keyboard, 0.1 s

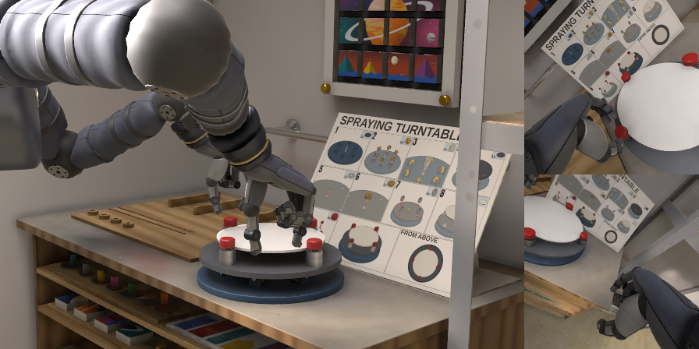R 25 310 1146, 0 100 0, 82 0 58, 36, tips 15 12 124, 15 81 125, 6 43 75, -10 40 66, -22 39 59. L -53 344 1519, 0 100 0, -86 -1 -51, 37, tips 15 -21 124, 24 -73 125, 7 -73 125, -10 -41 65, -21 -39 59. Base. Camera 461, 0 18 98, 100 -1 0

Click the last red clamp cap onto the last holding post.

L> z3
